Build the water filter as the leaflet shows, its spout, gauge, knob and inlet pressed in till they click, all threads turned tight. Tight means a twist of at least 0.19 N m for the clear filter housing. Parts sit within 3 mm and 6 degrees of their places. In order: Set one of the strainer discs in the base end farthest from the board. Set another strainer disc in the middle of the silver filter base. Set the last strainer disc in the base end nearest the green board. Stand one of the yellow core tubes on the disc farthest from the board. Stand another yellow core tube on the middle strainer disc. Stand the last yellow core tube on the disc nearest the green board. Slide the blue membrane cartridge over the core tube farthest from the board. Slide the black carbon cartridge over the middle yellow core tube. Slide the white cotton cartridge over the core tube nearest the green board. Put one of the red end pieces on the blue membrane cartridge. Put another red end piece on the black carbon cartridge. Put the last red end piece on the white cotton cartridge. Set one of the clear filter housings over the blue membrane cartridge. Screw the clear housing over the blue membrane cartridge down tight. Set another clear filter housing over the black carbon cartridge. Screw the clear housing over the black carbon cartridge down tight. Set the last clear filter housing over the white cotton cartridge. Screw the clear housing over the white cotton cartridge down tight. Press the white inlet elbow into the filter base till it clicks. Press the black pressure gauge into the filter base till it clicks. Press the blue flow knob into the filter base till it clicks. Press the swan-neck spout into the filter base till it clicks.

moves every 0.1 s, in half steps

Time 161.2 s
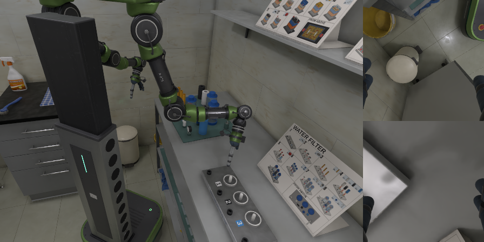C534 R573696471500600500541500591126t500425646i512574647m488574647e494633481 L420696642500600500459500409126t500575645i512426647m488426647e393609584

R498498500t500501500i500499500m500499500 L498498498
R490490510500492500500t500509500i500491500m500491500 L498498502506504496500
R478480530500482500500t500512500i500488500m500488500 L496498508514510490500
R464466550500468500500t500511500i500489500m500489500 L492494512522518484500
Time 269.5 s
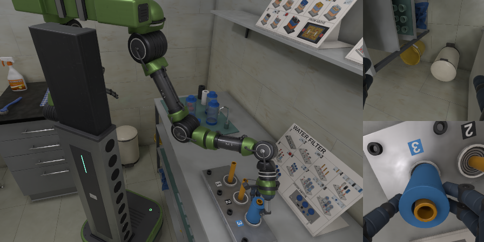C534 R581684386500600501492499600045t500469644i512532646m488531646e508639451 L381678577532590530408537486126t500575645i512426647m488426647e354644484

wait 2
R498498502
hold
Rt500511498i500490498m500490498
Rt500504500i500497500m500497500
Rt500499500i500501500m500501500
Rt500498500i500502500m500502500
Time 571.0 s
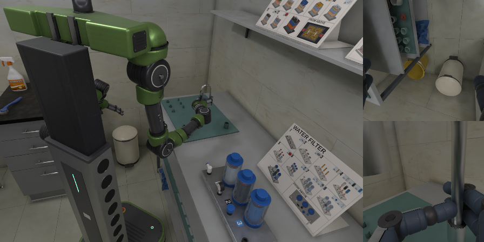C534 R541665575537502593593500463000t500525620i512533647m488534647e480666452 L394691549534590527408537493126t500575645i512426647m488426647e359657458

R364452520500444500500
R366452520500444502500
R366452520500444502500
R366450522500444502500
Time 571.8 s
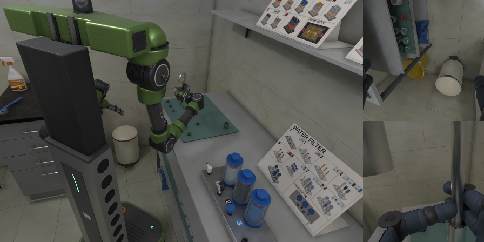C534 R498650582480504598598501520000t500525620i512533647m488534647e482665459 L394691549534590527408537493126t500575645i512426647m488426647e359657458

R382456520500452500500
R402464516500460500500
R426472510500468502500
R454482504
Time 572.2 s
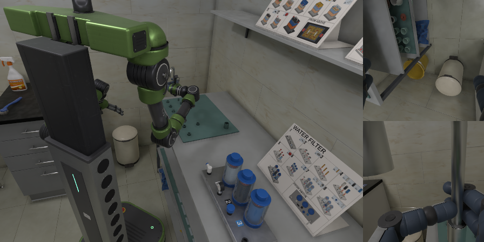C534 R483645585460504591592501540000t500525620i512533647m488534647e483663467 L394691549534590527408537493126t500575645i512426647m488426647e359657458

R476490500
R490494498500496500500
hold
hold
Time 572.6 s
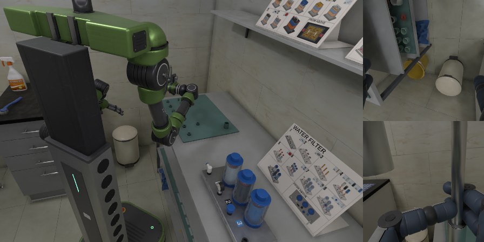C534 R478644585454504589589502546000t500525620i512533647m488534647e484662468 L394691549534590527408537493126t500575645i512426647m488426647e359657458

hold
hold
B498497495
B496493487
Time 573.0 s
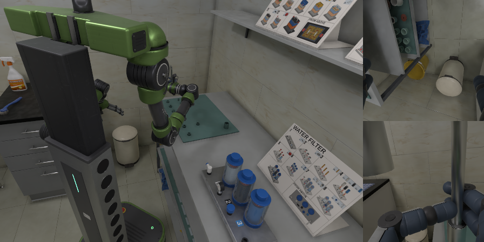C534 R480644584455504589589502545000t500525620i512533647m488534647e484662468 L395691549535590527408538494126t500575645i512426647m488426647e359657458

R500498496 B492488477
B489483468
B485478459
B483474451
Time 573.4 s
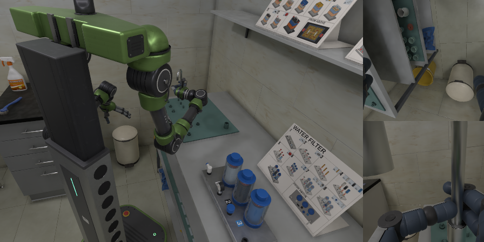C534 R494644571462504593593502538000t500525620i512533647m488534647e489662454 L407691543537590524407538502126t500575645i512426647m488426647e363657456

B480470444
B477467437
B475464431
B473462426
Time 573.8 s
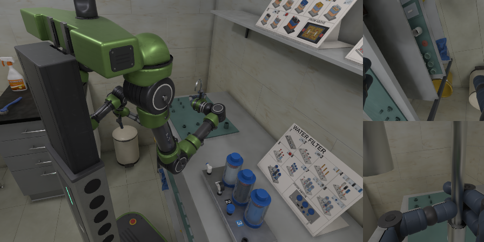C534 R522644539480504598598502520000t500525620i512533647m488534647e495662425 L431691527541590517409537519126t500575645i512426647m488426647e372657449

B471460422
B470459419
B470458418
B469458417
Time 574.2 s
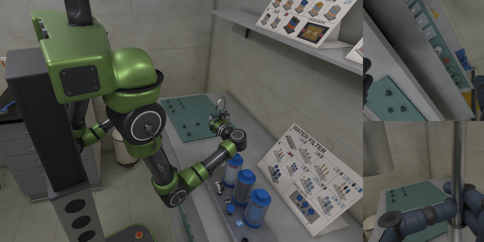C534 R548644491504504600600502496000t500525620i512533647m488534647e494662387 L457691501543590507416537540126t500575645i512426647m488426647e381657440

B469458418
B471459420
B472460423
L498500502 B473463427
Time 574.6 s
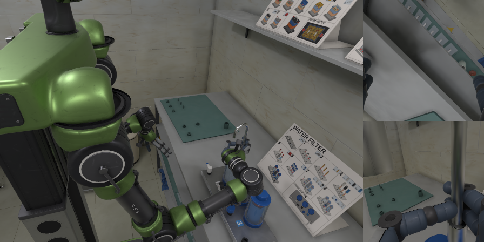C534 R562644431530504595595502470000t500525620i512533647m488534647e485662349 L477691465543590495430537561126t500575645i512426647m488426647e387657428

B475465432
B478468438
B481471445
B484476453
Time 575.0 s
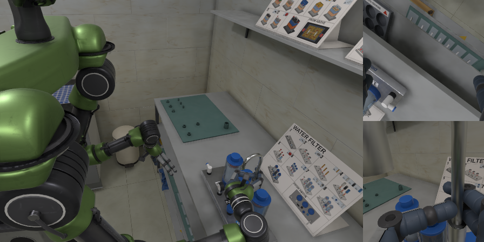C534 R563643394545503589589502455000t500525620i512533647m488534647e471662322 L484691441542590488441537571126t500575645i512426647m488426647e390657418

B486480461
B489484470
B493489480
B497494489
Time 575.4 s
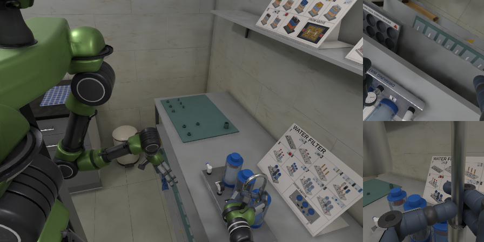C534 R561643373553503585585502447000t500525620i512533647m488534647e463662310 L487691427541590484447537577126t500575645i512426647m488426647e391657412

hold
hold
hold
hold
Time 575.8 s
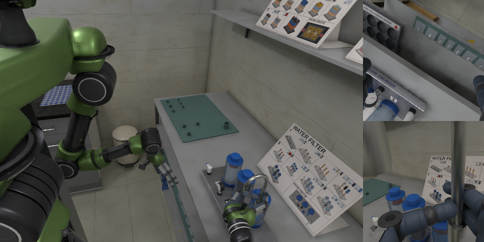C534 R561644372554504584584502446000t500525620i512533647m488534647e462662309 L487691427541590484448537577126t500575645i512426647m488426647e391657412

hold
hold
hold
hold
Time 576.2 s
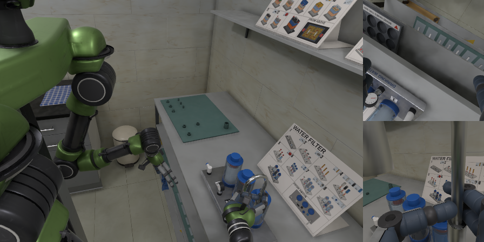C534 R561644372554504584584502446000t500525620i512533647m488534647e462662309 L487691427541590484448537577126t500575645i512426647m488426647e391657412

hold
R498530502
R496562502
R496598504500498500500
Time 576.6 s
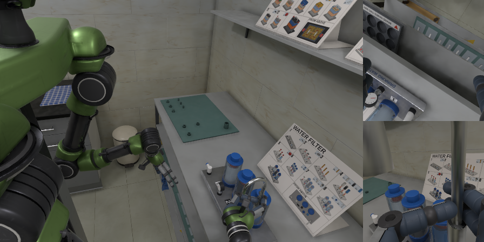C534 R561649372554504584584502446000t500525620i512533647m488534647e461663309 L487691427541590484448537577126t500575645i512426647m488426647e391657412

R496618504
R496630506
R496634506498498500500
R496626504498498500500
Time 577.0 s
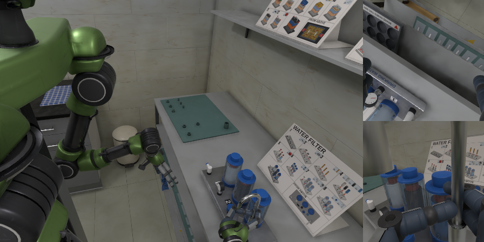C534 R561669373553503585585502447000t500525620i512533647m488534647e460663309 L487691427541590484448537577126t500575645i512426647m488426647e391657412

R494614504
R496592502
R496570500
R498542500
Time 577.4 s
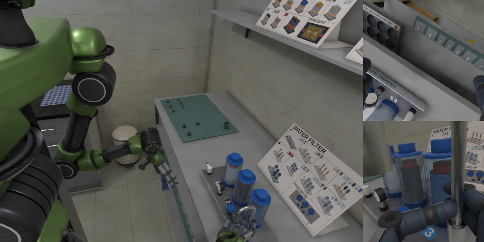C534 R560684374552504585585502448000t500525620i512533647m488534647e462662309 L487691427541590484448537577126t500575645i512426647m488426647e391657412

R498522500
hold
hold
hold
hold
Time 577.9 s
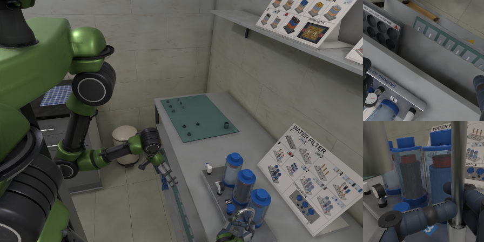C534 R560686374552504585585502448000t500525620i512533647m488534647e463662309 L487691427541590484448537577126t500575645i512426647m488426647e391657412

R498502488
R500504478500500502500
R500506478
R500506486
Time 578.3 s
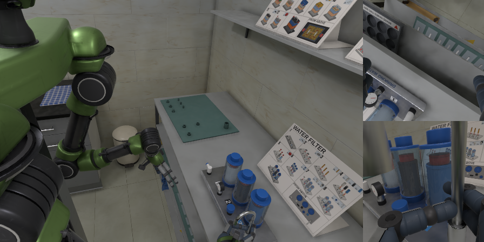C534 R561687371552504585585502448000t500525620i512533647m488534647e463662309 L487691427541590484448537577126t500575645i512426647m488426647e391657412

R498506494
R498506498
R498506500
R498506500
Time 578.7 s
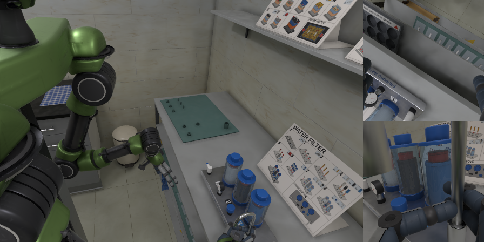C534 R561688371552504585585503448000t500525620i512533647m488534647e464662309 L487691427541590484448537577126t500575645i512426647m488426647e391657412

hold
R498502500
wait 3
R498500500
hold
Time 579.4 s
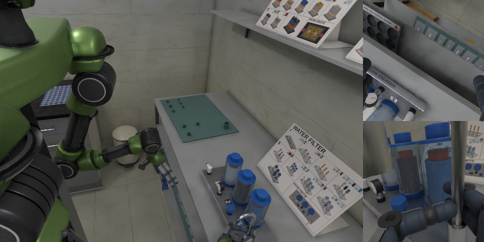C534 R561689371552504585585503448000t500525620i512533647m488534647e464662309 L487691427541590484448537577126t500575645i512426647m488426647e391657412

R498504498
R498506498
R498510498
R498512500
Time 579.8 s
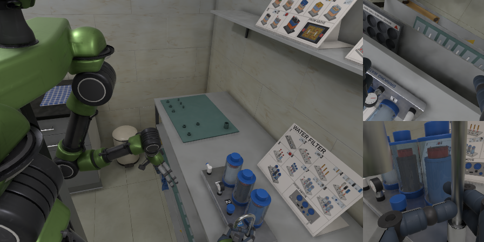C534 R561690371552504585585503448000t500525620i512533647m488534647e464662309 L487691427541590484448537577126t500575645i512426647m488426647e391657412

R498512500
hold
hold
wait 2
R498500500
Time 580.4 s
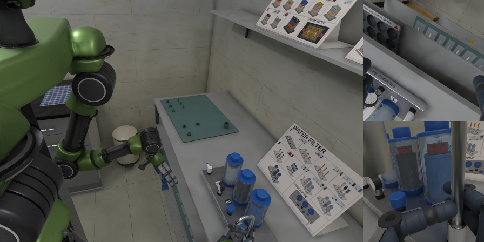C534 R561691371552504585585503448000t500525620i512533647m488534647e465661309 L487691427541590484448537577126t500575645i512426647m488426647e391657412

R500504500
R498510500
R498512500
R498514500
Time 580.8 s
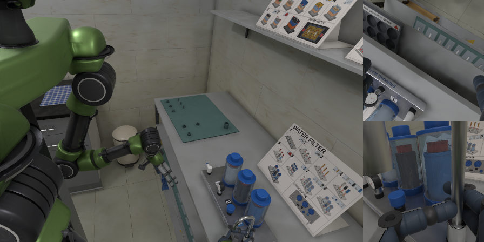C534 R561692371552504585585502448000t500525620i512533647m488534647e466661309 L487691427541590484448537577126t500575645i512426647m488426647e391657412

R498518500
R498522500
R498526498
R498528498
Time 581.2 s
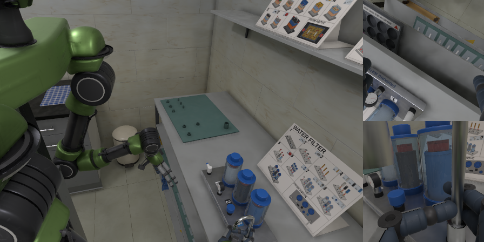C534 R561693371552504585585500448000t500525620i512533647m488534647e466661309 L487691427541590484448538577126t500575645i512426647m488426647e391657412

R498530498i500497500m500497500
Ri500496500m500495499
R502500498500500504500i500493499m500493498
R504496498502500504500t500508490i500487498m500487497
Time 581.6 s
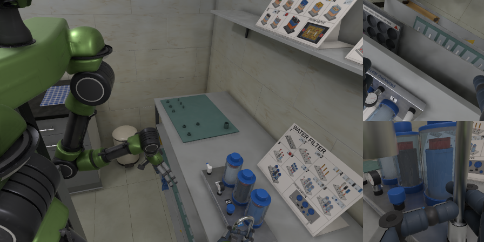C534 R560694371552504585585499448000t500527619i512537647m488536647e466661309 L486691427541590484448538577126t500575645i512426647m488426647e391657412

Rt500506492i500482497m500483496
Ri500479496m500479496
hold
R502498498
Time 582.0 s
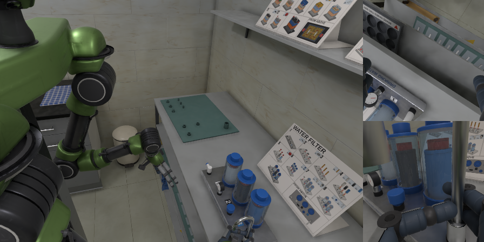C534 R561693371552504585585501448000t500525619i512532646m488532645e466661309 L487691427541590484448537577126t500575645i512426647m488426647e391657412

R498496498500500504500
hold
R498494498
hold
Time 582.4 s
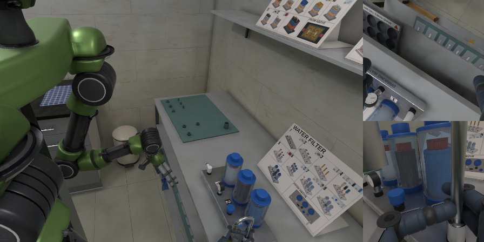C534 R561693371552505585585502448000t500525619i512531646m488532645e466661309 L487691427541590484448537577126t500575645i512426647m488426647e391657412

R498492498
hold
R498492500
hold
R498490500500500498500
R498498500
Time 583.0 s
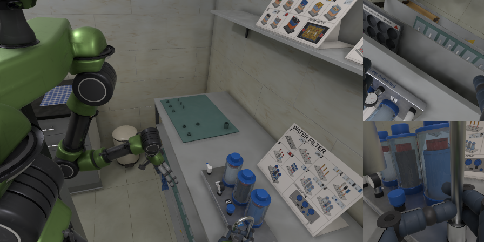C534 R561693371552505585585503448000t500525619i512531646m488532645e465661309 L487691427541590484448537577126t500575645i512426647m488426647e391657412

hold
hold
R498498500498500500500
Ri500500501m500499501
Ri500500502m500498502
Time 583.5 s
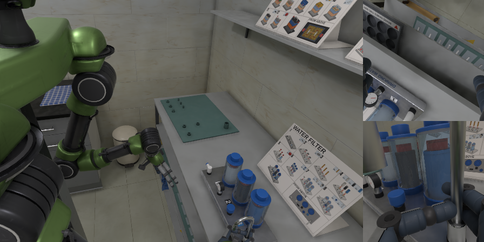C534 R561693371552504585585503448000t500525619i512532646m488533646e466661309 L487691427541590484448537577126t500575645i512426647m488426647e391657412

Rt500486515i500519501m500518501
R500498498t500476521i500522500m500519500
Rt500475521i500523498m500523498
Rt500473515i500517498m500517498
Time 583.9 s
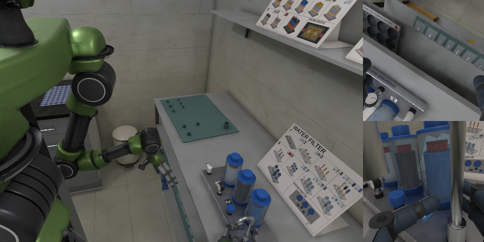C534 R561693371552504585585503447030t500507637i512554647m488553647e466661309 L487691427541590484448537577126t500575645i512426647m488426647e391657412

Rt500476508i500509500m500510500
Rt500478505i500505501m500505501
Rt500485502i500503501m500503501
Ri500505501m500505501
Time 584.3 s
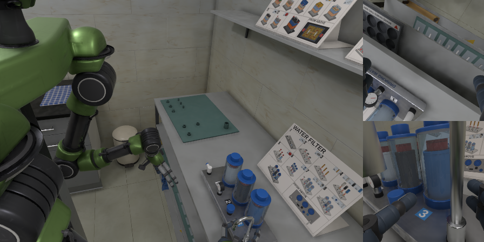C534 R561693371552504585585503448064t500483645i512564647m488563647e466661309 L487691427541590484448537577126t500575645i512426647m488426647e391657412

Ri500506500m500506500
Rt500499500i500506500m500506500
Ri500504499m500504499
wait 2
R490498494i500501500m500501500
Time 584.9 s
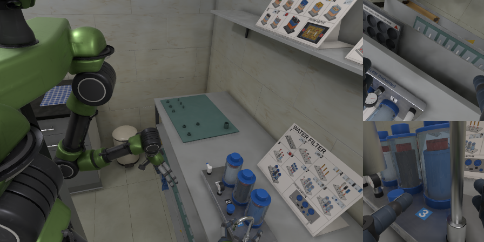C534 R561693371552504585585503448077t500477646i512572647m488572647e466661309 L487691427541590484448537577126t500575645i512426647m488426647e391657412

R484496488502500498500
R474492472
R468486456
R460484436
